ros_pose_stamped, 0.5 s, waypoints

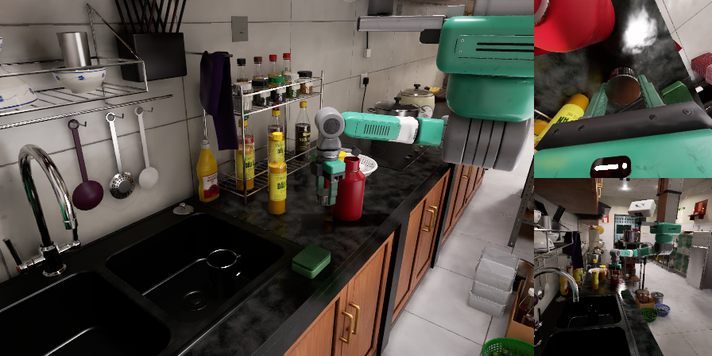R 349 -203 941, -1 -1 -100, -81 59 0, 52. Base. Camera 38 713 1416, 45 -80 -40, -88 -48 -1
pose: {position: {x: 0.3486, y: -0.2032, z: 0.9413}, orientation: {x: 0.453, y: -0.891, z: 0.002, w: 0.006}}
gripper: {position: 0.0522}
base: {forward: 0.0000, left: 0.0000, turn_left: 0.000}

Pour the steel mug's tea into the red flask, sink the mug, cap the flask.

pose: {position: {x: 0.3349, y: -0.2450, z: 1.0455}, orientation: {x: 0.672, y: -0.739, z: 0.005, w: 0.043}}
gripper: {position: 0.0424}
base: {forward: -0.0001, left: -0.0002, turn_left: 0.000}
